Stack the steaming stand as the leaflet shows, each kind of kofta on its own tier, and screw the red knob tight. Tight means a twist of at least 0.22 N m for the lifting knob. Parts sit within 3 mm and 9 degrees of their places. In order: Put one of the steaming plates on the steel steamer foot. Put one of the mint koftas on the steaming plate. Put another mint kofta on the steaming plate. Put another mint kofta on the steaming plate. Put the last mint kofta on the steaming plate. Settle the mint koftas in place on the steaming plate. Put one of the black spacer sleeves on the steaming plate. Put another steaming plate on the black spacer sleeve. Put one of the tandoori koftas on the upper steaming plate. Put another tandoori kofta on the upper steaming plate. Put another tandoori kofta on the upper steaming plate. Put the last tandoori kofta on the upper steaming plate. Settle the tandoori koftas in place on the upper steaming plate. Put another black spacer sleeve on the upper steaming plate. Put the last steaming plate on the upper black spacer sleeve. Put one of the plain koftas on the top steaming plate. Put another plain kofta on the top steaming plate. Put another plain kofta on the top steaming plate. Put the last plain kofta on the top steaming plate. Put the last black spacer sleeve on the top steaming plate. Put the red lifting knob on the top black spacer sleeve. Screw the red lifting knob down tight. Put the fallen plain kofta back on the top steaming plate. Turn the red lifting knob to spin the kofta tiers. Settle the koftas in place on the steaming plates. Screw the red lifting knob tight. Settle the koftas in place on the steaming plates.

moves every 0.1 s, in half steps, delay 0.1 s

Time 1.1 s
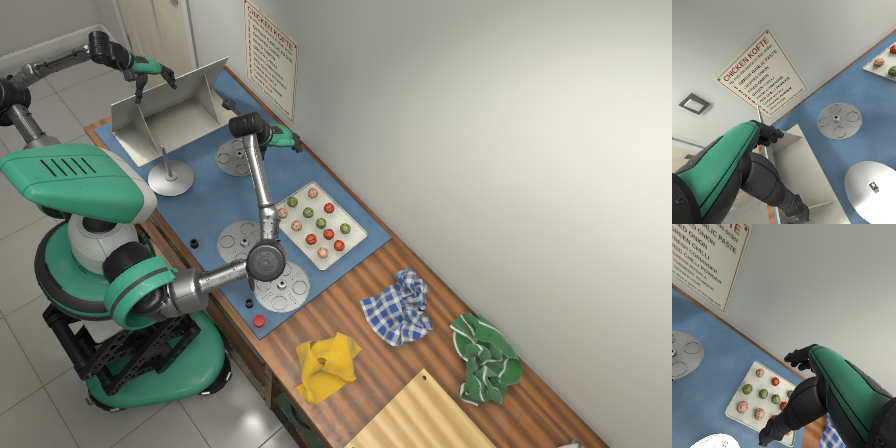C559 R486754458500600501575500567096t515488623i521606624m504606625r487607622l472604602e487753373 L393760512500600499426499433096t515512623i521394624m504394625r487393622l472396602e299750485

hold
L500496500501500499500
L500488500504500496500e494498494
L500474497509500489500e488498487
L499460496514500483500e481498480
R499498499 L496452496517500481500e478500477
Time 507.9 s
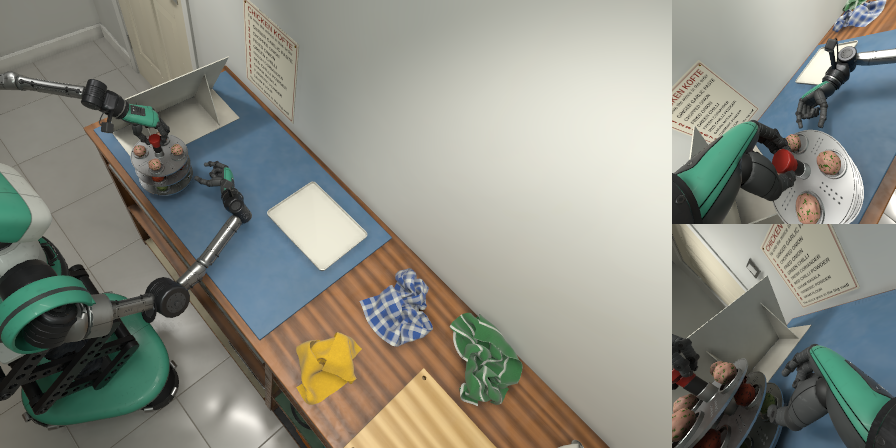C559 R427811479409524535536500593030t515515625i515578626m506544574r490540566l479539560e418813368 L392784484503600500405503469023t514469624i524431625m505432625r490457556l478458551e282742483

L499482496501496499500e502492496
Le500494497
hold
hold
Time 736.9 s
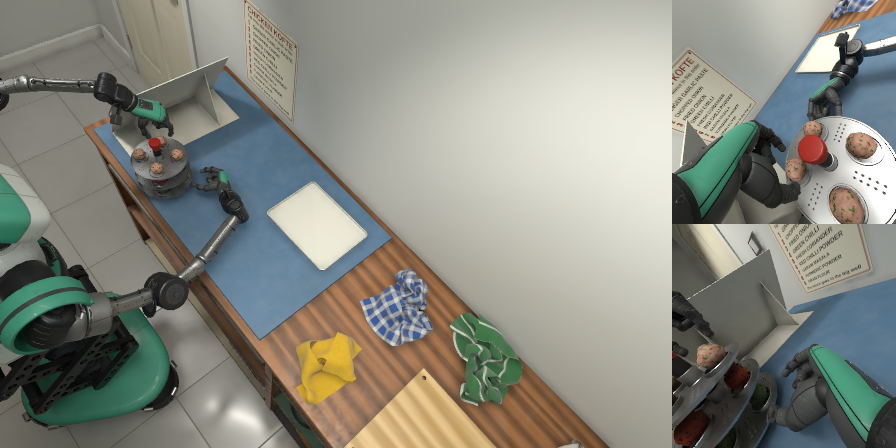C559 R422823481409531528529501596029t514516624i515577626m506543574r490540566l479539559e417810372 L392794497499600500403499475032t514486624i515420626m507457574r490459566l478461559e284751487

L500526500
hold
hold
hold
hold
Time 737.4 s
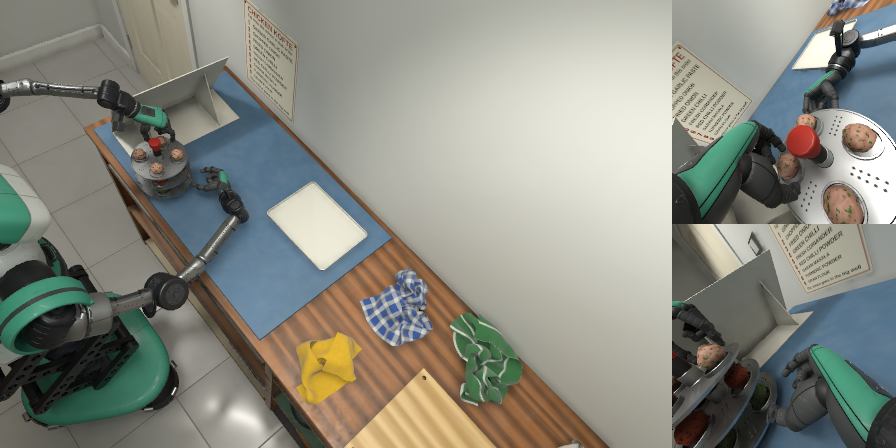C559 R422823481409531528529501596029t514516624i515577626m506543574r490540566l479539559e417810372 L392799497499600500403499476032t514486624i515420626m507457574r490459566l478461559e284753487

R500480500
R499456499500502497500
R500434497499504493500 L500498500
R499428496496506490500e526480478
R496424493495508486500e530476471
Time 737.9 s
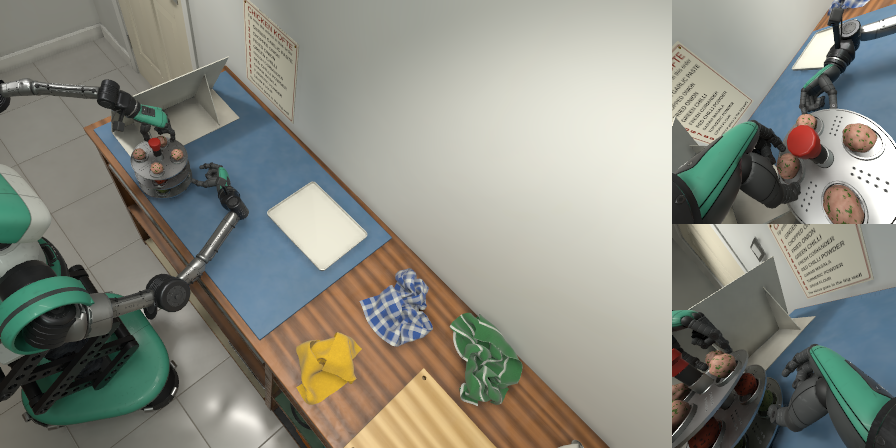C559 R422816481410533529531500595029t514516624i515577626m506543574r490540566l479539559e419810370 L392799497499600500403499476032t514486624i515420626m507457574r490459566l478461559e284753487

R495428489495512483500e532478464
R495438483495516483500
R496446479493520484500
R493458473493522487500
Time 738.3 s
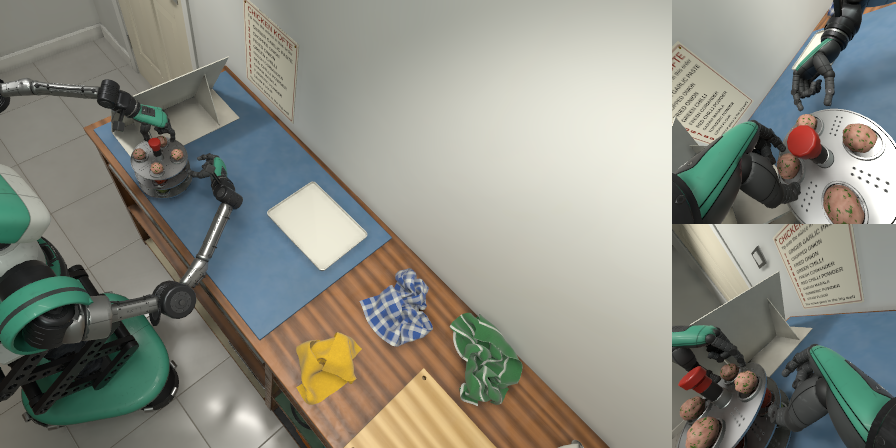C559 R422802479417544535538500592029t514516624i515577626m506543574r490540566l479539559e425805363 L392799497499600500403499476032t514486624i515420626m507457574r490459566l478461559e284753487

R492466469493524490500
R491474464495526491500
R491476464497526494500
R488482464497526497500
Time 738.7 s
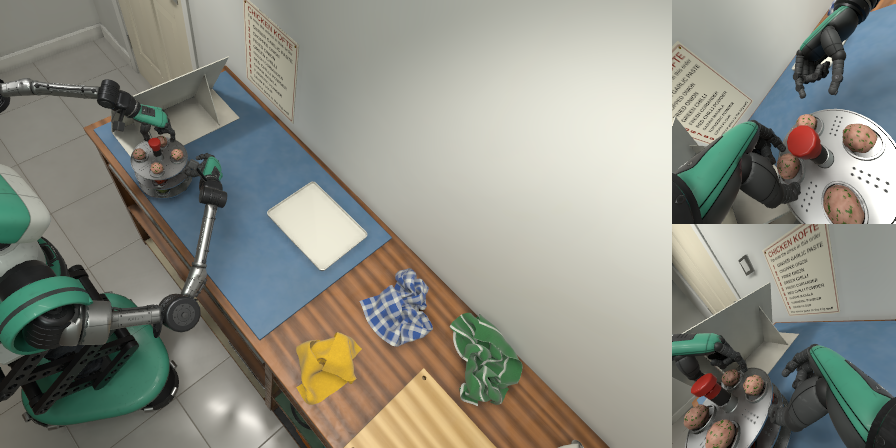C559 R421795474428552546554500584029t514516624i515577626m506543574r490540566l479539559e430803353 L392799497499600500403499476032t514486624i515420626m507457574r490459566l478461559e284753487

R487486466497526497500
R485488467497526497500
R484490469499526499500
R481492468500526500500
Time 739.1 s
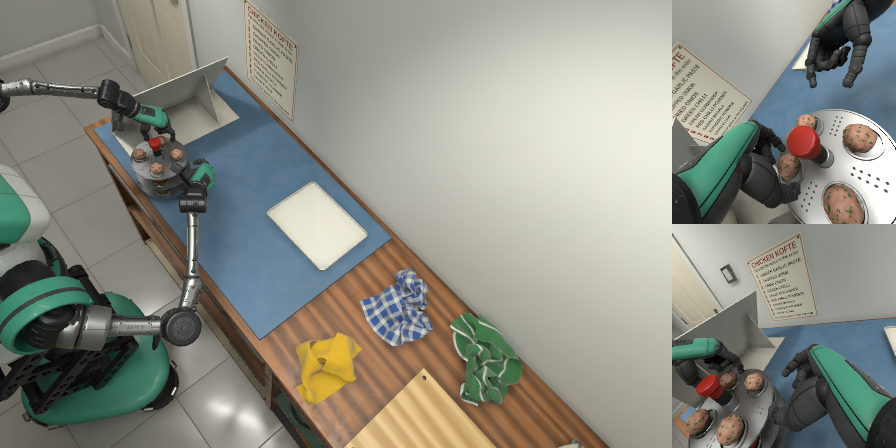C559 R419792467439555557568500573029t514516624i515577626m506543574r490540566l479539560e433802343 L392799497499600500403499476032t514486624i515420626m507457574r490459566l478461559e284753487

R479496470500526500500
R478498471500528500500e499506482
R476498475501528501500e497508489
R474502478501526501500e494512497
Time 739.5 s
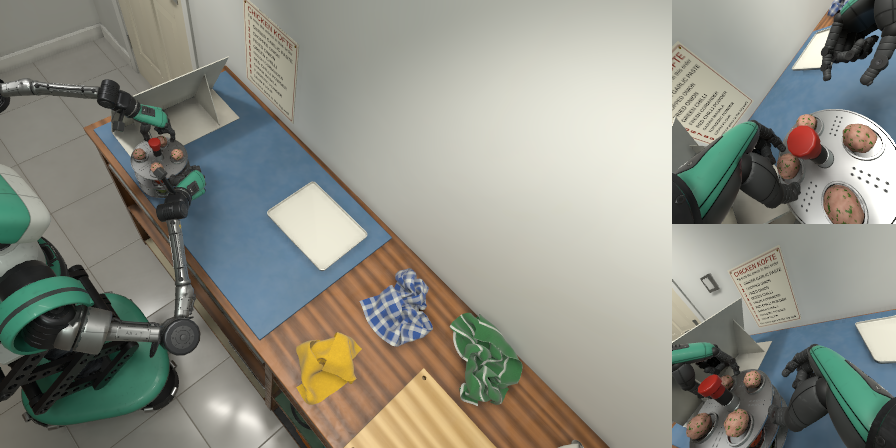C559 R415791461451555568581500559029t514516624i515577626m506543574r490540566l479539559e432804338 L392799497499600500403499476032t514486624i515420626m507457574r490459566l478461559e284753487

R471504481501526501500e491516505
R468506484501526501500
R466506485501528501500
R463506488504528502500
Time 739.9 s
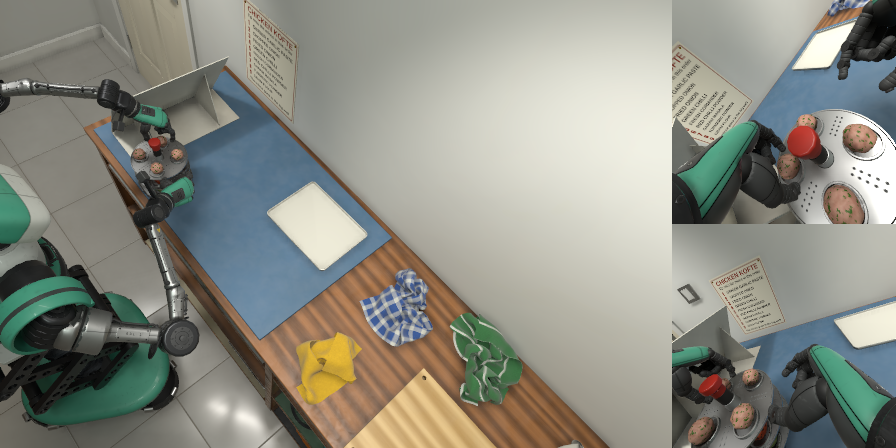C559 R411792458464553577591500542029t514516624i515577626m506543574r490540566l479539560e431806338 L392799497499600500403499476032t514486624i515420626m507457574r490459566l478461559e284753487

R462508489504526502500
R462510492504526502500
R461510494503526500500
R460512496503528500500e479516553
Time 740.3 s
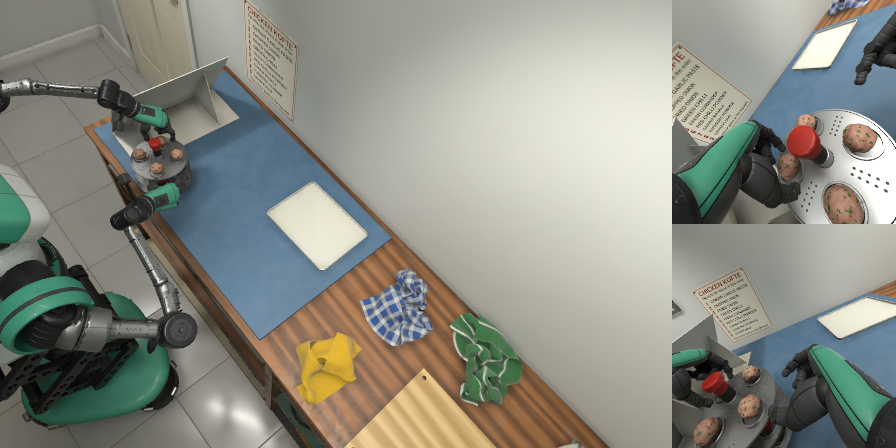C559 R404794456479551584597500524029t514516624i515577626m506543574r490540566l479539560e427811345 L392799497499600500403499476032t514486624i515420626m507457574r490459566l478461559e284753487

R459514501503526500500
R462514506506526500500
R466514516504522499500
R478512538503514500500
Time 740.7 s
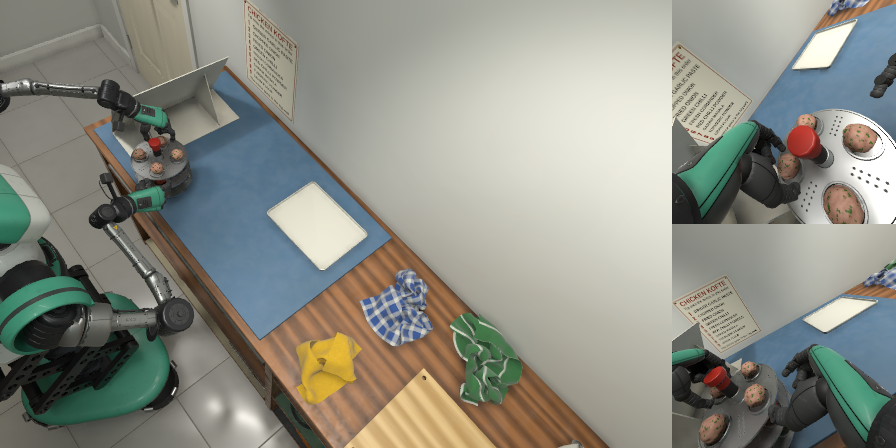C559 R397796456495548588600500506029t514516624i515577626m506543574r490540566l479539560e422815356 L392799497499600500403499476032t514486624i515420626m507457574r490459566l478461559e284753487

R490508556500506500500e479494550
R497504558e486488541
R500500547
R499498525
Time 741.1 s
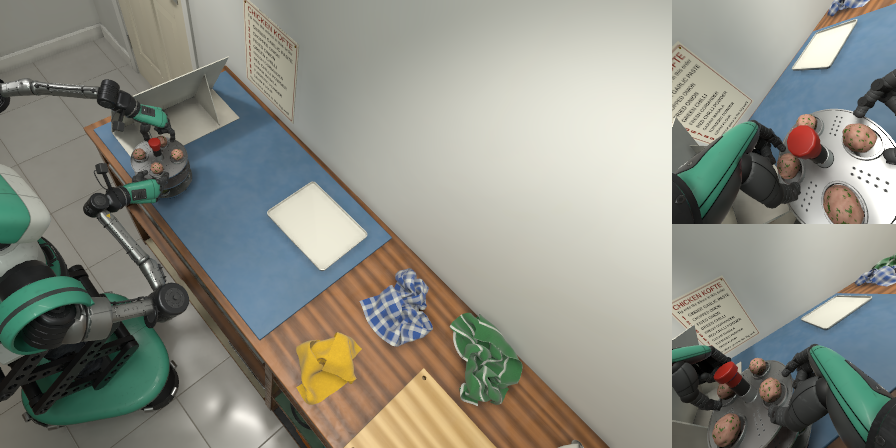C559 R394798465501547588600500499029t514516624i515577626m506543574r490540566l479539560e418815366 L392799497499600500403499476032t514486624i515420626m507457574r490459566l478461559e284753487

R500500508
hold
hold
hold
hold
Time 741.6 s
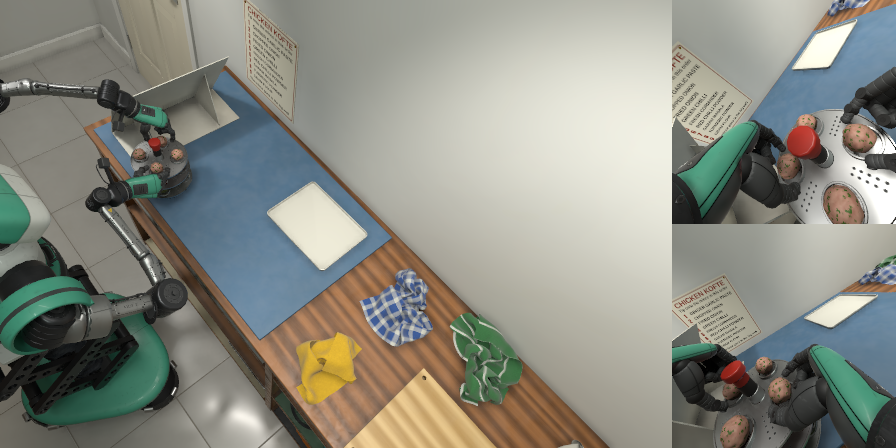C559 R394798468500547588600500500029t514516624i515577626m506543574r490540566l479539560e417814368 L392799497499600500403499476032t514486624i515420626m507457574r490459566l478461559e284753487

hold
L503500500
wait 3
Rt500505500i500494499 Lt500495500i500506499
hold
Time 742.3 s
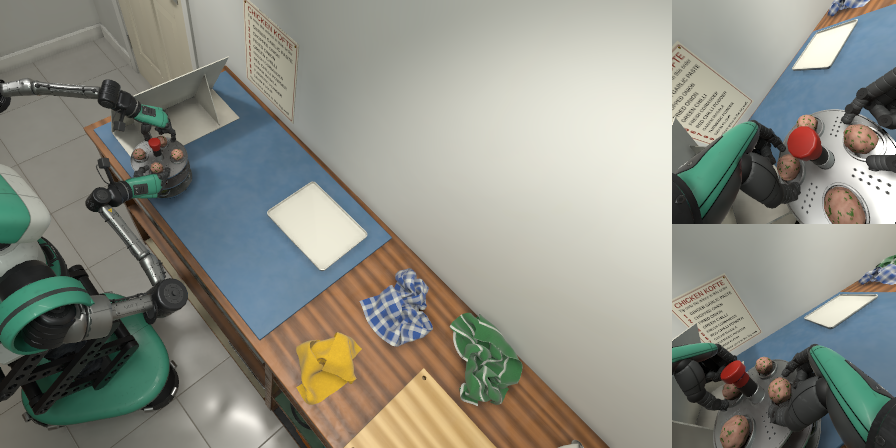C559 R394798468500547588600500500029t514516624i515577626m506543574r490540566l479539560e417814368 L392799497499600500403499476032t514486624i515420626m507457574r490459566l478461559e284753487

Ri500494500 Li500506500
Rt500504500i500496500 Lt500496500i500504500
Rt500504500i500496500 Lt500496500i500504500
Ri500495500 Lt500496500i500505500
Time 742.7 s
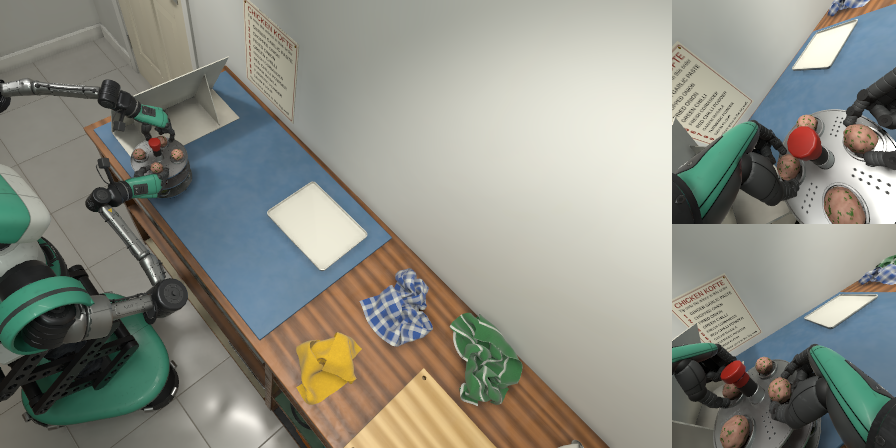C559 R394798468500547588600500500021t515521624i515571625m506543574r490540566l479539560e417814368 L392799497499600500403499476024t515481624i515427625m507457574r490459566l478461559e284753487

Ri501496499m500501499r500500499l500500499 Lt500496500i500505500
Rt501502499m500500498r500500497l500500498 Lt500498500i500502500
Rm500500497l500500497 Lt501497499i501503499m500500498r500500499l501500499
Ri500498500m500500497r500500497 Lt501494499i501505499m500500497r500500497l501499498
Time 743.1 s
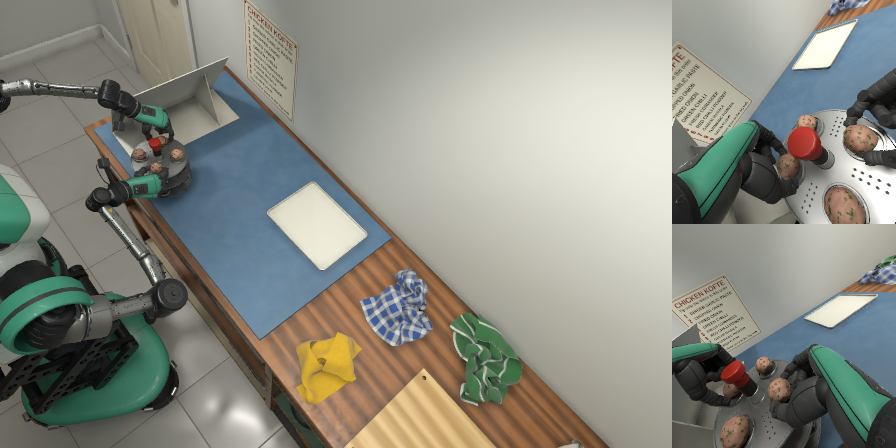C559 R394798468500547588600500500020t515521624i515570625m506544573r490540565l479539559e417814368 L392799497499600500403499476021t515479625i515430626m507457574r490459566l478461559e284753487

hold
Lm500500497r500500497l500499498
Rt500503500i500497499m500500499r500501499
hold
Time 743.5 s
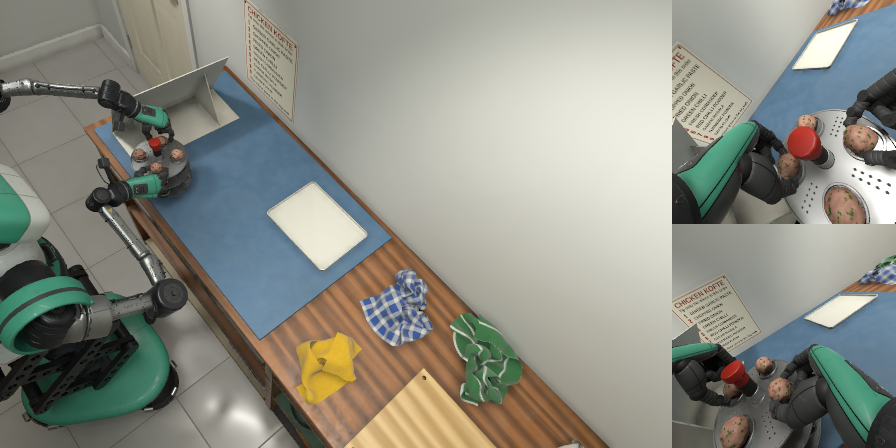C559 R394798468500547588600500500021t515521624i515570625m507544570r490540563l479539556e417814368 L392799497499600500403499476020t515478624i515430625m507457571r490459563l479460557e284753487

hold
hold
L499498499
L497498500
R499498499 L496498501
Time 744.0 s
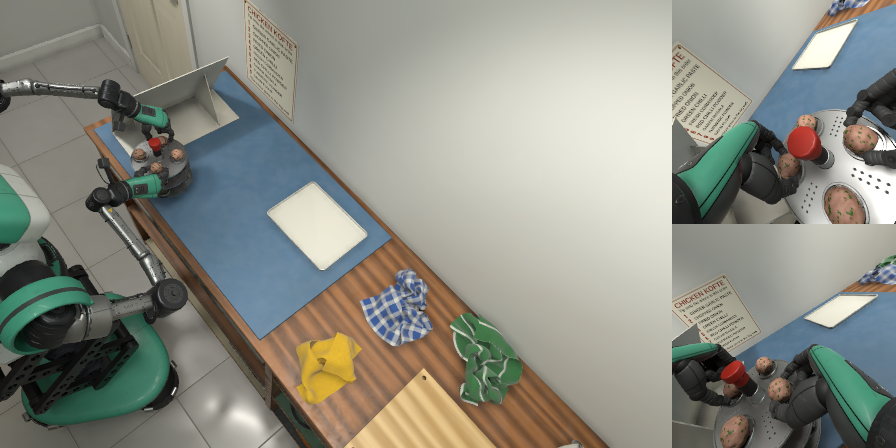C559 R394798468500547588600500500020t515521624i515570625m507544570r490540562l479539556e417814368 L392799497499600500403499476020t515478624i515430625m507457570r490459562l479460556e284753487

L496498501
L496498501
R500500497 L496500501
L496500501
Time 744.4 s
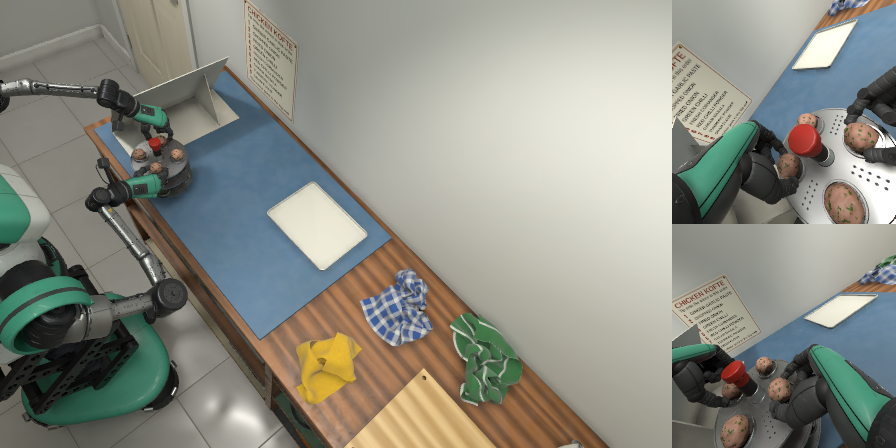C559 R394798468500547588600500500020t515521624i515570625m507544570r490540562l479539556e417814368 L391799498499600500403499476020t515478624i515430625m507457570r490459562l479460556e283753487

hold
R499498499
hold
hold
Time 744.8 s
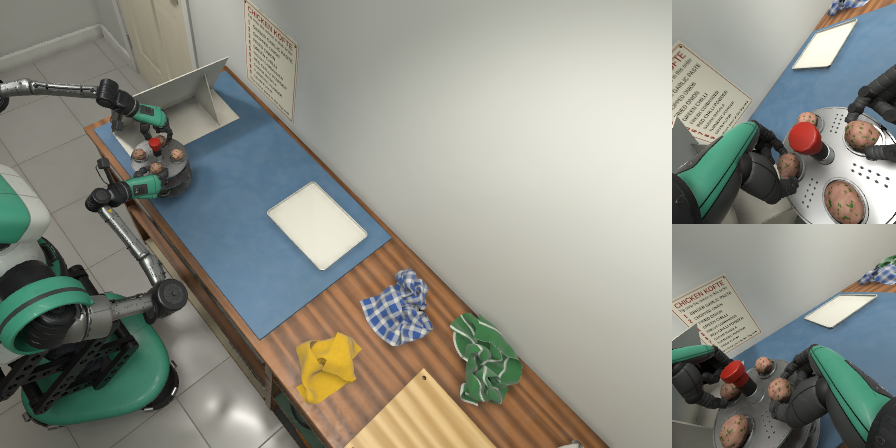C559 R394798468500547588600500500020t515521624i515570625m507544570r490540562l479539556e417814367 L391799498499600500403499476020t515478624i515430625m507457570r490459562l479460556e283753487

R500500500
Ri500498500l500500499 Lt500497500i500504500
Rt500501500i500499500l500500499 Lt500499500i500501500
Rt500499500i500501500l500500501 Lt500501500i500499500
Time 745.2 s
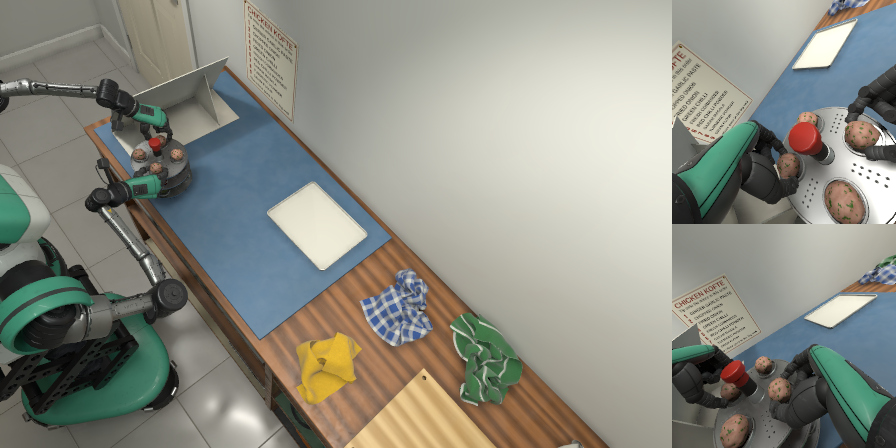C559 R394798468500547588600500500021t515521624i515570625m507544570r490541562l478539556e417814367 L391799498499600500403499476020t515478625i515430626m507457570r490459562l479460556e283753487

Rt500498500i500501500l500500501 Lt500501500
Rt500498500i500502500 Lt500502500i500498500
Rt500497500i500503500 Lt500503500i500497500
Rt500497500i500505500m500500501r500500501 Lt500506500i500494500m500500501r500500501
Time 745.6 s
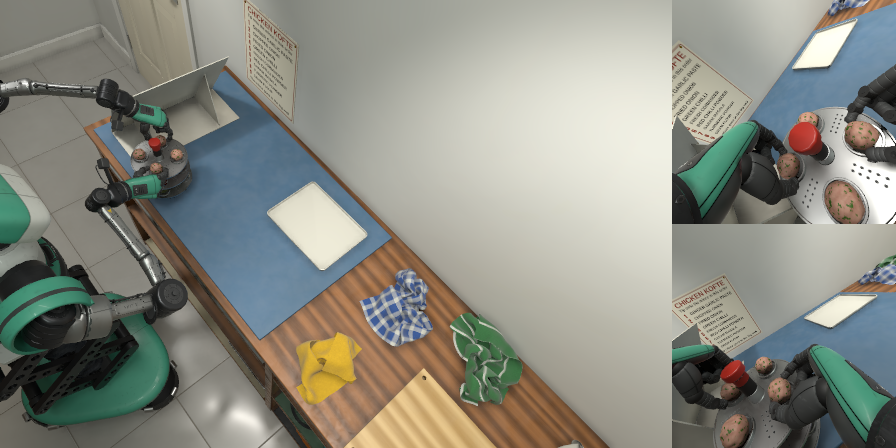C559 R394798468500547588600500500023t515520624i515572625m507544570r490541562l478539557e417814367 L391799498499600500403499476023t515480625i515428626m507457570r490459562l479460556e283753487

Rt500497500m500500503r500500502l501500502 Li500494500m500500503r500500502l500500502
Ri500503500 Ll500501502
Rm500500503r500500502 Lm500500503r500500502l500501503
Rr500500502l500500501 Lr500500502l500500501
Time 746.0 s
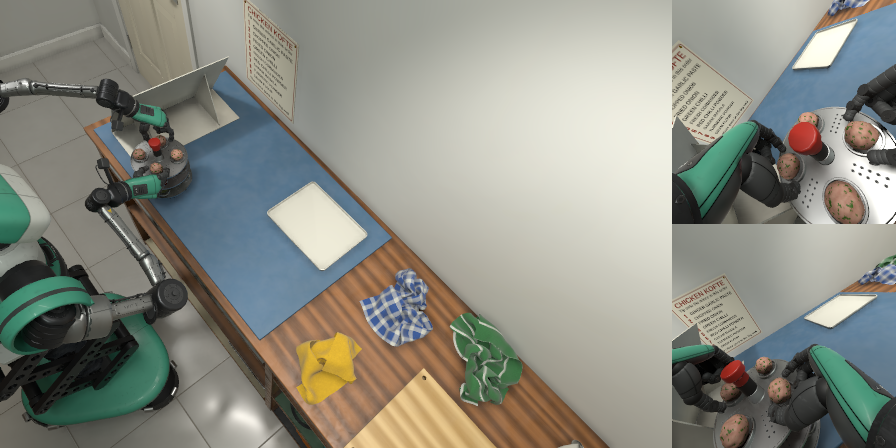C559 R394798468500547588600500500029t515516624i515577625m507543573r490541564l479539558e417814367 L391799498499600500403499476031t515485625i515421626m507457573r490459564l478461558e283753487

Rl500500501 Ll500500501
hold
Lr500500501
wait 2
R499500482 L500486500
R499500462 L499470499
R500498439 L497458497499500499500
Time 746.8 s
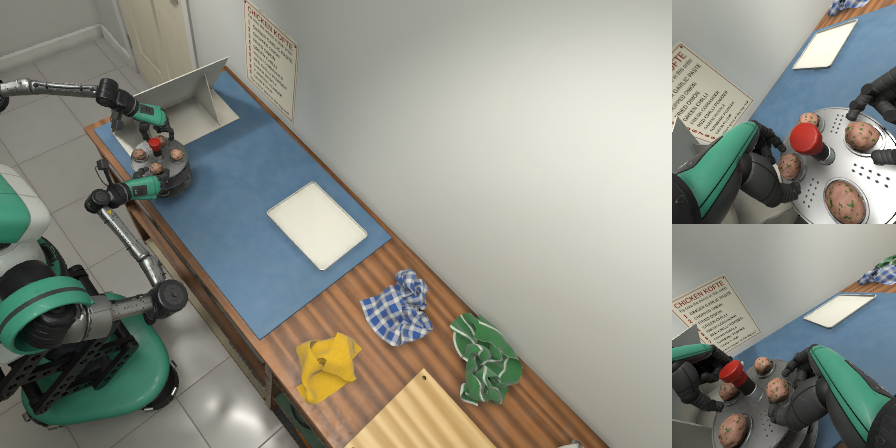C559 R394798466500547588600500500029t515516624i515577625m507543574r490541566l479539559e417814367 L391797498499600500403499476032t515486625i515421626m507457574r490459566l478461559e283753487

R501498432499498499500e521504455 L496454496
R503500442492494497500 L494454497497498500500
R506500461485488493500 L493454496497496500500
R509500475479484487500 L492454494496494498500
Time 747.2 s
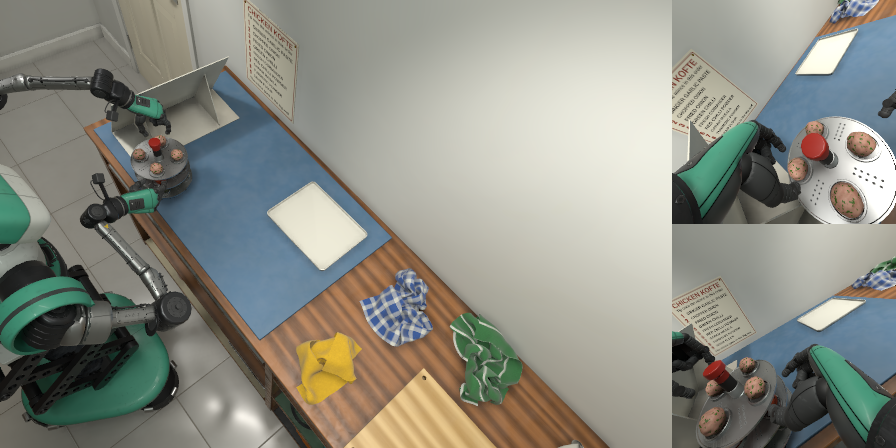C559 R394798454499550587600499502029t515516624i515577625m507543574r490541566l479539559e421816359 L390788497500600499403500475032t515486625i515421626m507457574r490459566l478461559e283751487

R509498480476482484500 L489456491496494498500
R507498482475482482500 L485458490494492500500e490484493
R507500485475482482500 L483458488493492498500
R509500486476484481500 L483462488493492498500
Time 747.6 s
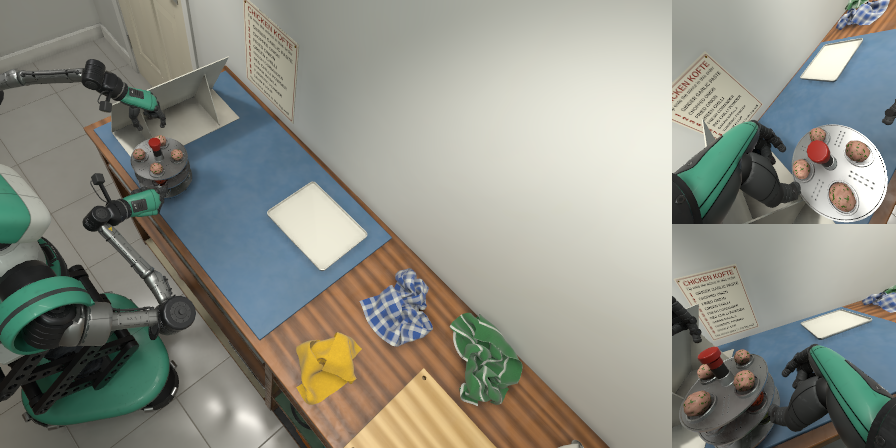C559 R396799450495564577598489515029t515516624i515577625m507543574r490541566l479539559e425812354 L388780496501600496405500470032t515486625i515421626m507457574r490459566l478461559e281749486

R509500489476484481500e520470492 L486470488493492498500
R507502490478484480500e519468493 L492482491
R506502492478484480500
R504504493478486480500
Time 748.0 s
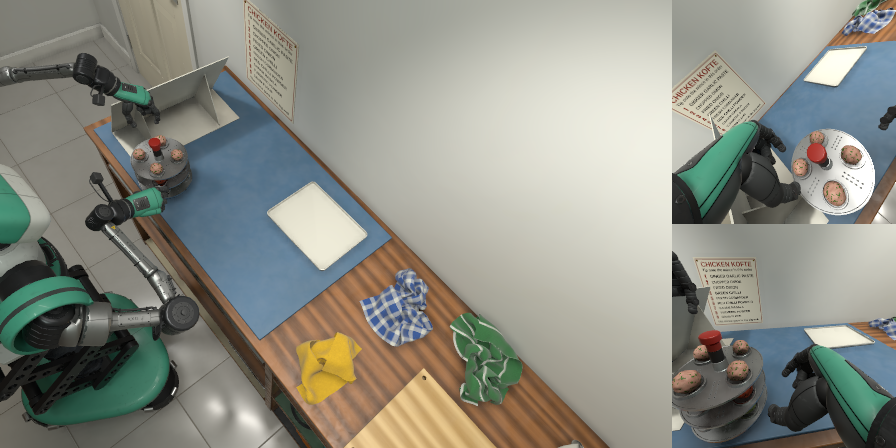C559 R397800447497576565593479529029t515516624i515577625m507543574r490541566l479539559e429806353 L386775493503600492406500466032t515486625i515421626m507457574r490459566l478461559e279747485

R506506494481486480500
R506506494482486478500
R504508496482486478500
R503508497482488478500
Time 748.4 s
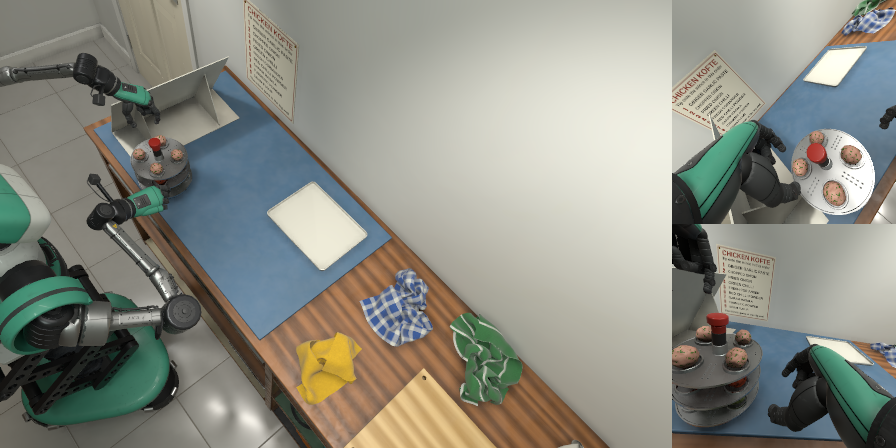C559 R399801445503584554586471541029t515516624i515577625m507543574r490541566l479539559e431802352 L386775494502600492406499466032t515486625i515421626m507457574r490459566l478461559e279747485

R504510499482488478500
R504510499484488477500
R503510500485488476500e507478504
R503512500485490476500e506478506
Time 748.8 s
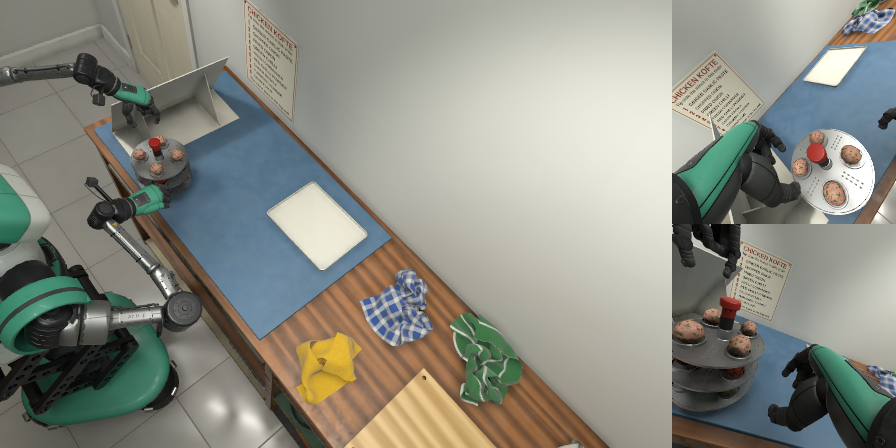C559 R400804445512589544577464552029t515516624i515577625m507543574r490541566l479539559e432799353 L386775494502600492406499466032t515486625i515421626m507457574r490459566l478461559e279747485

R501514501486490477500e504482507
R501514501488490476500e503486506
R501516504488490476500e503488506
R503514506491492476500e501488507
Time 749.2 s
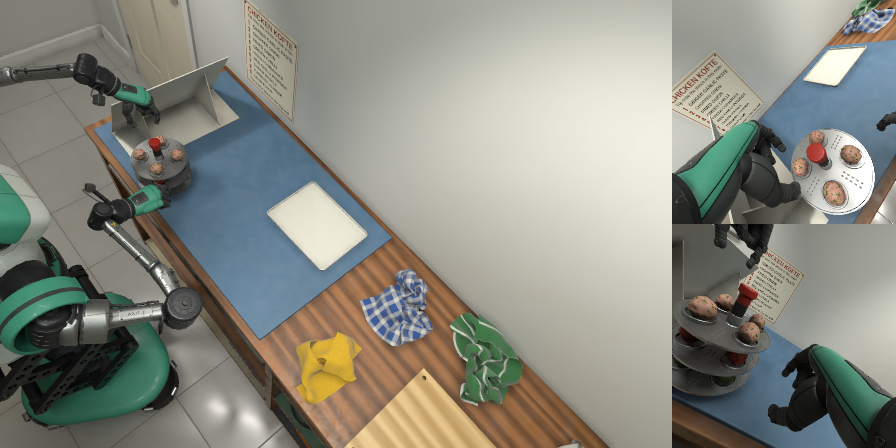C559 R401806445525589537566456561029t515516624i515577625m507543574r490541566l479539559e433795354 L386775494502600492406499466032t515486625i515421626m507457574r490459566l478461559e279747485

R501518504491492476500
R500518503491492476500
R500518506491492476500
R500518506493492476500
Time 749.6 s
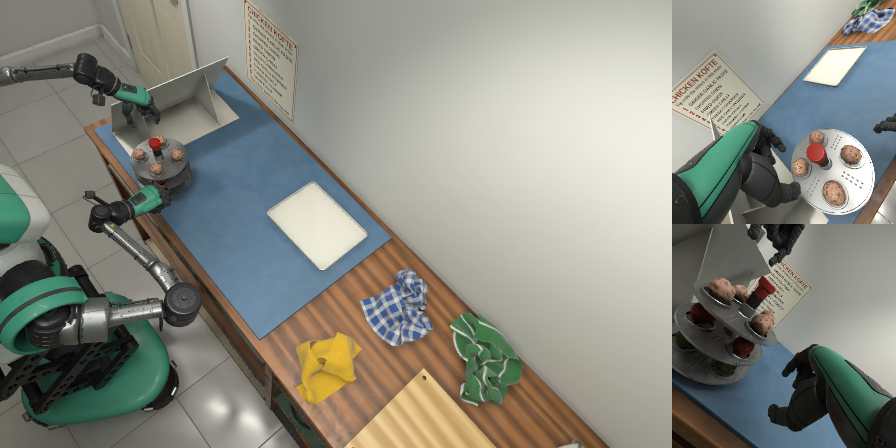C559 R401810446538587533555451568029t515516624i515577625m507543574r490541566l479539559e433793356 L386775493502600492406499466032t515486625i515421626m507457574r490459566l478461559e279747485

R501520507493492476500
R501520507495492477500
R500522508496494476500
R498522507496494476500
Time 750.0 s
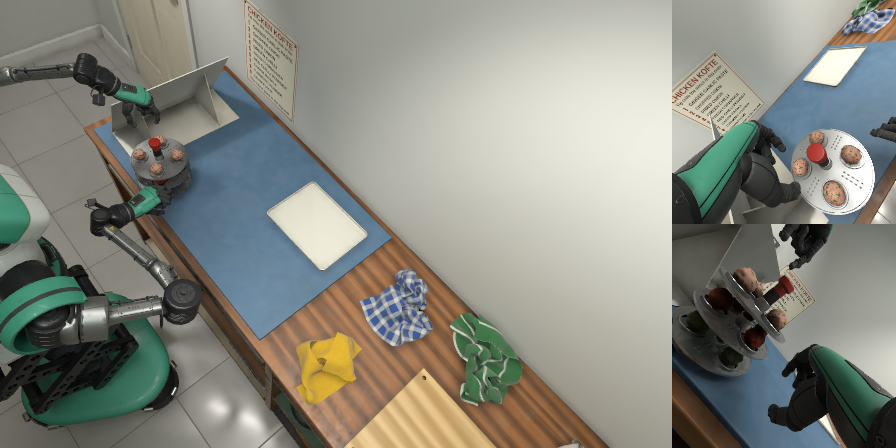C559 R402814447550581532542445572029t515516624i515577625m507543574r490541566l479539559e433792357 L386775494502600492406499466032t515486625i515421626m507457574r490459566l478461559e279747485

R500524508496494476500e497492514
R501522510499494476500
R500522508500496477500
R500518506499496482500
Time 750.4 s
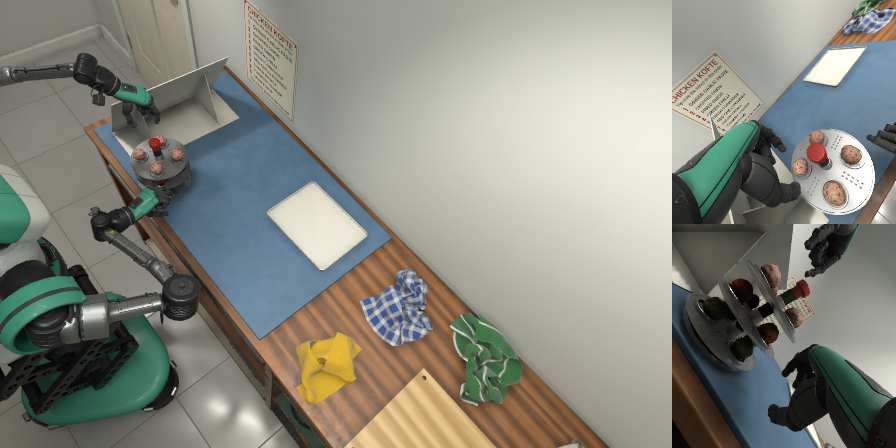C559 R403818449562571533529440575029t515516624i515577625m507543574r490541566l479539559e432791360 L386775494502600492406499466032t515486625i515421626m507457574r490459566l478461559e279747485

R501514504499498487500
R500506503500498492500
hold
hold
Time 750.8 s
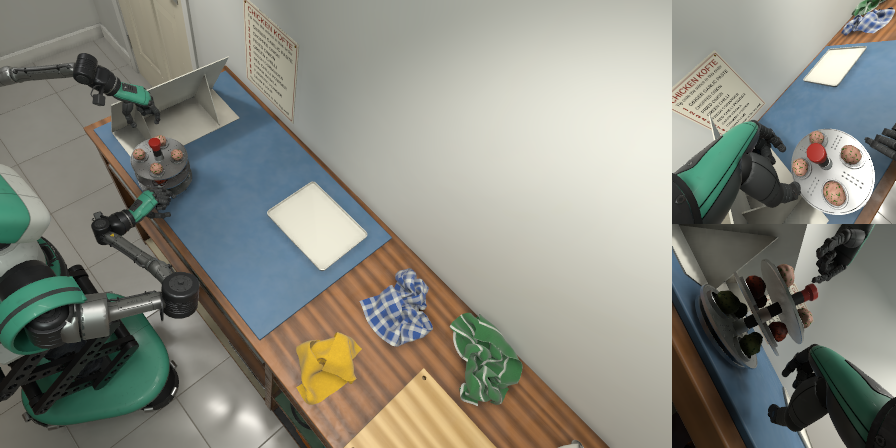C559 R403820450568566533523438575029t515516624i515577625m507543574r490541566l479539559e431792362 L386775494502600492406499466032t515486625i515421626m507457574r490459566l478461559e279747485

R500500500
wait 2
R508498500497496500500
R520498500493492498500
R534496501489486497500
R541496502485480495500
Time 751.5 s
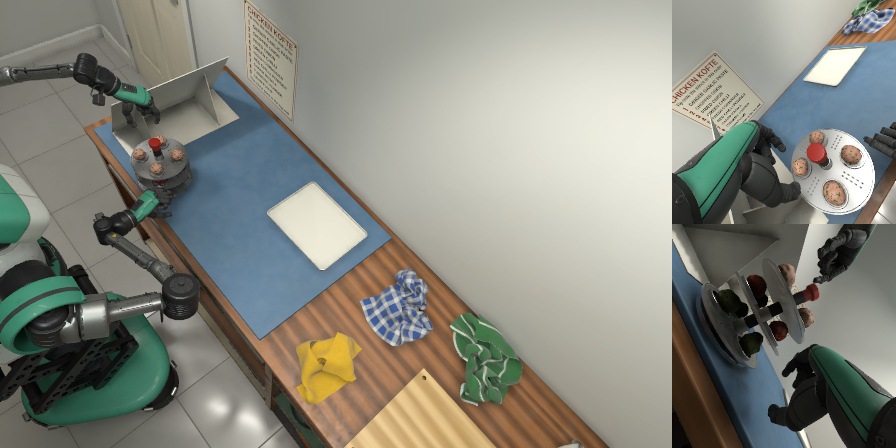C559 R405820450567566534521440577029t515516624i515577625m507543574r490541566l479539559e432791360 L386775494502600492406499466032t515486625i515421626m507457574r490459566l478461559e279747485

R545496507483478494500
R544496511483478494500e519460454
R544496514485476493500e515460458
R544496516485476490500e512462463
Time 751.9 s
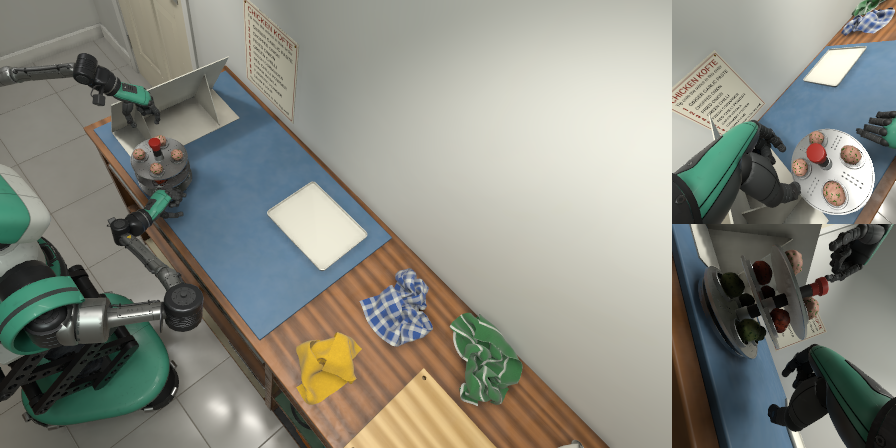C559 R413820452565567535507448585029t515516624i515577625m507543574r490541566l479539559e437784350 L386775493502600492406499466032t515486625i515421626m507457574r490459566l478461559e279747485

R542498521485476490500
R540496525485476490500
R539496529486476488500
R539496532488474487500
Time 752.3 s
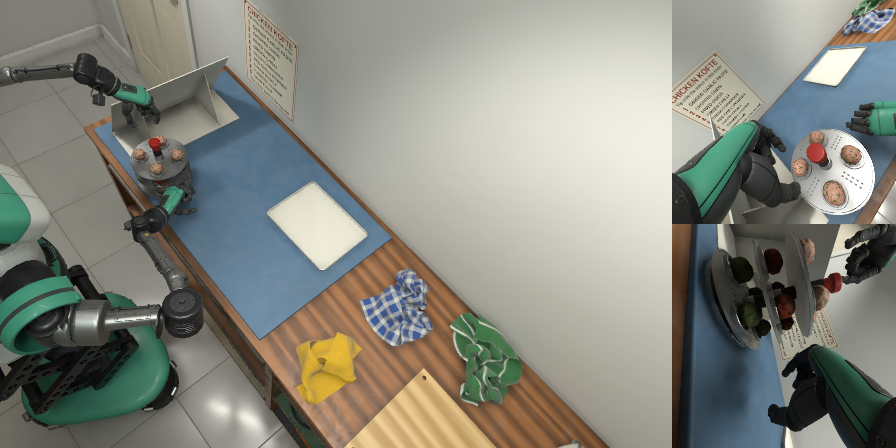C559 R421819456564566539489458590029t515516624i515577625m507543574r490541566l479539559e438777345 L386775493502600492406499466032t515486625i515421626m507457574r490459566l478461559e279747485

R537498536488474487500
R537498539488474487500e498468510
R536498543489474486500e497468517
R536496546490474484500e495470524
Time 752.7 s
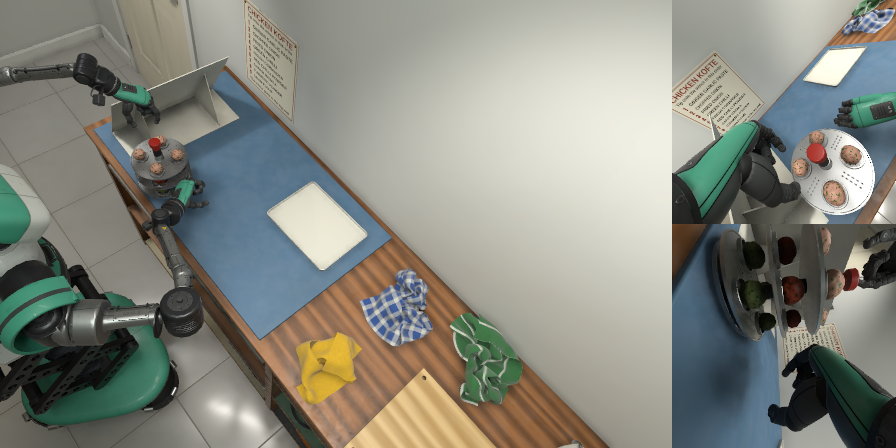C559 R429819464563564544469468590029t515516624i515577625m507543574r490541566l479539559e439772345 L386775493502600492406499466032t515486625i515421626m507457574r490459566l478461559e279747485

R536498549492474483500e494474528
R531496550492474483500
R525496543493480487500
R516498531497486491500
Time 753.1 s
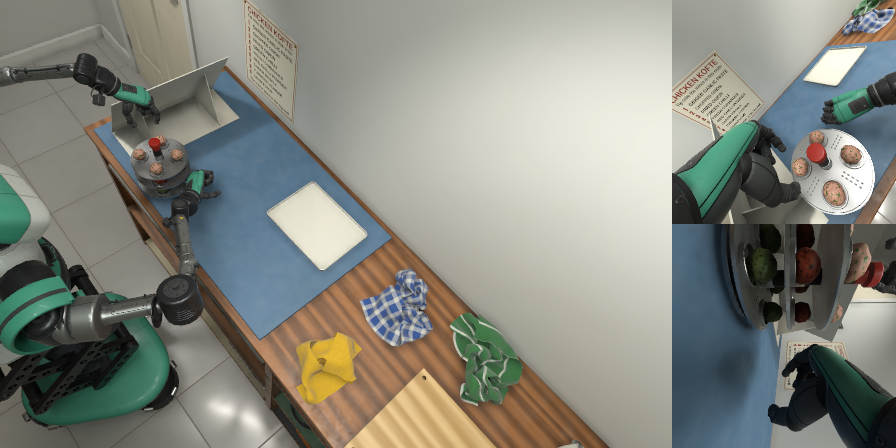C559 R436818474562560551450479584029t515516624i515577625m507543574r490541566l479539559e437766351 L386775494502600492406499466032t515486625i515421626m507457574r490459566l478461559e279747485

R510500516499492496500
L499498499
hold
hold
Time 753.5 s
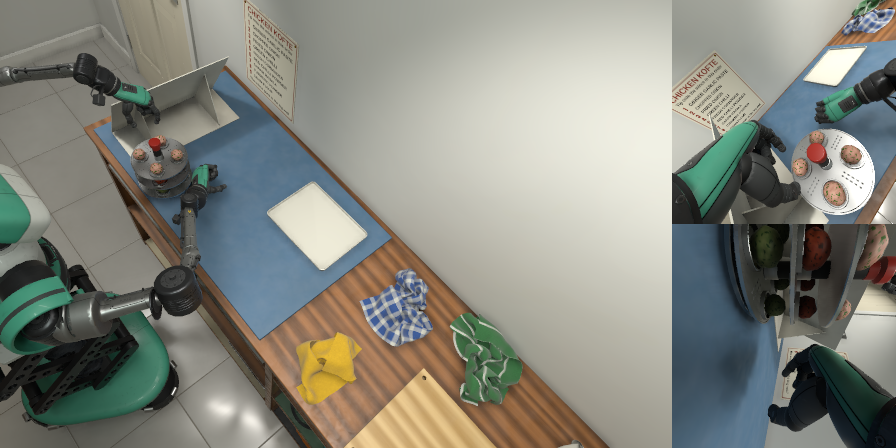C559 R439818478561558554444483581029t515516624i515577625m507543574r490541566l479539559e436764354 L386775494502600492406499466032t515486625i515421626m507457574r490459566l478461559e279747485

hold
R500500500 L500500500
L500502500
R500502500e499500501 Le497494500
Re496498501 Le496488498
Re493498501 L500498500e494480497
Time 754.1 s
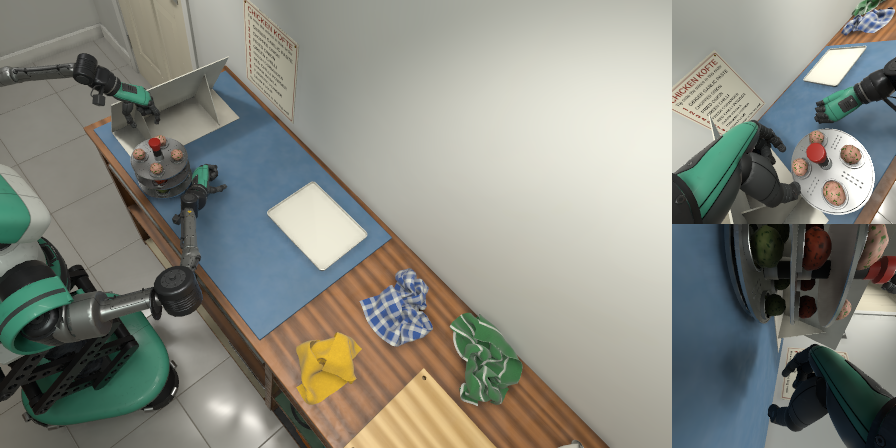C559 R439818478560558554444483581029t515516624i515577625m507543574r490541566l479539559e436764354 L386775494502600492406499466032t515486625i515421626m507457574r490459566l478461559e279747485

Re493498501 L500502500e494478497
Re493498501 Le494474497
Re490498501 Le493472496
R500502500e489496500 Le493468496
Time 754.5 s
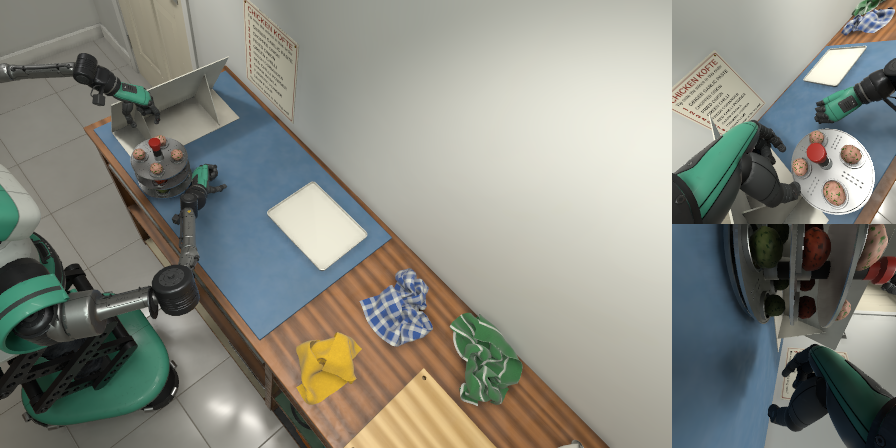C559 R438818478561558554444483581029t515516624i515577625m507543574r490541566l479539559e435763354 L386775493502600492406499466032t515486625i515421626m507457574r490459566l478461559e278743484

Re487496501 Le494466494
Re487498501 Le496466496
Re486496500 Le496466496
Re484496501 L501500501e497466497
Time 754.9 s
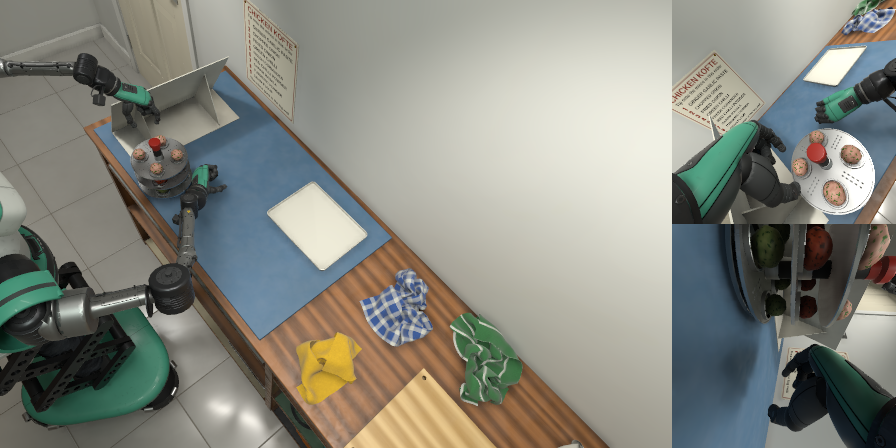C559 R439818478561558554444483581029t515516624i515577625m507543574r490541566l479539559e432762355 L386775494502600492406499466032t515486625i515421626m507457574r490459566l478461559e277736483

R499502499e483498500 Le497466497
R499500499e483498500 L500500500e497464497
Re482496501 Le497464497
Re482496501 Le500464497
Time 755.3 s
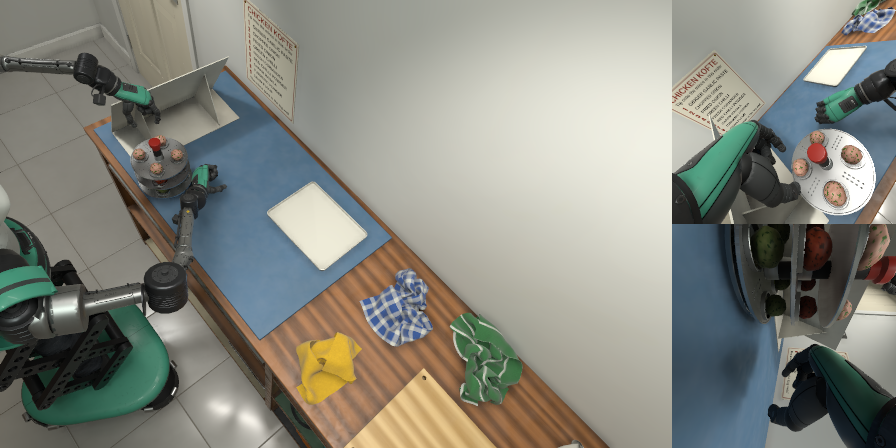C559 R439818478561559554444483581029t515516624i515577625m507543574r490541566l479539559e429761355 L386775494502600492406499466032t515486625i515421626m507457574r490459566l478461559e277729483

R500498500e480496500 L501498499e500466497
Re479498501 Le501466499
Re476496501 Le501464499
R499500499e479498501 L499500501499498499500e501468499
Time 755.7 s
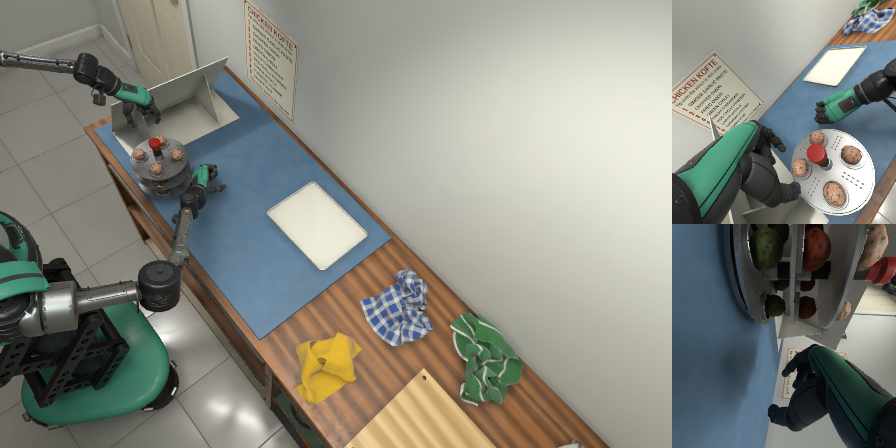C559 R439818478560559554444483581029t515516624i515577625m507543574r490541566l479539559e425760355 L386775493502600492406499467032t515486625i515421626m507457574r490459566l478461559e277722482

Re484500501 L499498501e501476499
Re489502500 Le500486500
R500498500
hold
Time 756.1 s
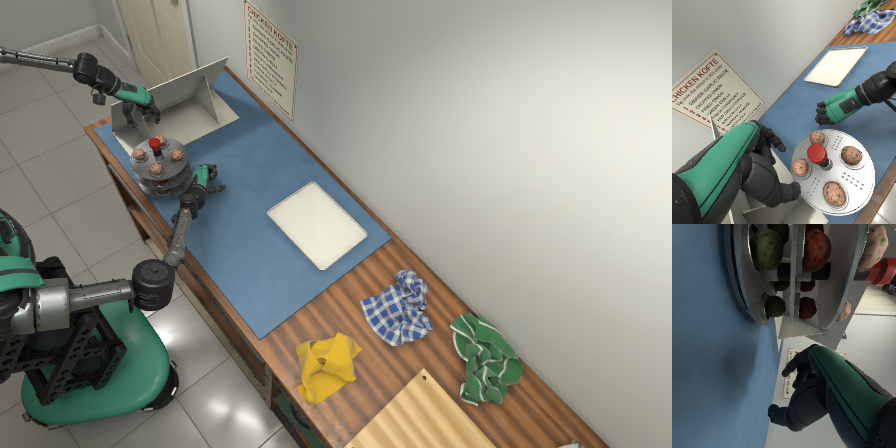C559 R438818478560559554444483581029t515516624i515577625m507543574r490541566l479539559e421760355 L385775493502600492406499466032t515486625i515421626m507457574r490459566l478461559e277717482

hold
hold
hold
hold
Lt500499500i500501500
